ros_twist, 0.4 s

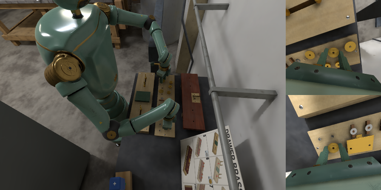R 501 -237 32, 0 0 -100, 1 100 0, 33. L 461 113 42, 0 0 -100, 50 87 0, 34. Base. Camera 451 -567 811, -13 56 -82, 99 14 -6

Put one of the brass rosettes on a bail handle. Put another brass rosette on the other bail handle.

right_twist: {linear: {x: -0.071, y: 0.006, z: 0.149}, angular: {x: 0.00, y: 0.00, z: 0.00}}
right_gripper: {position: 0.022}
left_twist: {linear: {x: -0.093, y: -0.066, z: 0.145}, angular: {x: 0.00, y: 0.00, z: 0.00}}
left_gripper: {position: 0.022}
cmd_vel: {linear: {x: 0.000, y: 0.000}, angular: {z: 0.000}}
